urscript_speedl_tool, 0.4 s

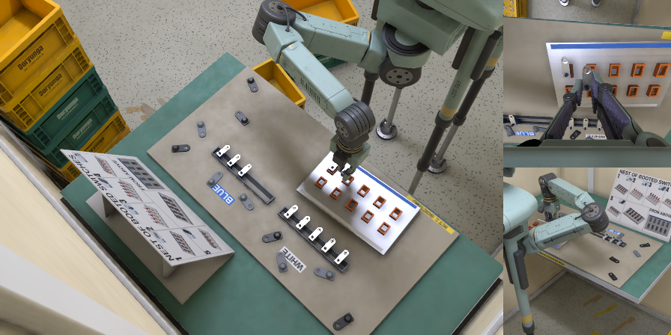R 146 1279 607, -1 100 0, 74 0 -67, 14. Base. Camera 1376, -7 90 44, 100 8 0

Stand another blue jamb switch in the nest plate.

speedl(in_tool([0.014, 0.019, 0.057, 0.00, 0.00, -0.01]), a=5)
rq_move(239)
set_base([0.000, 0.000, 0.000])
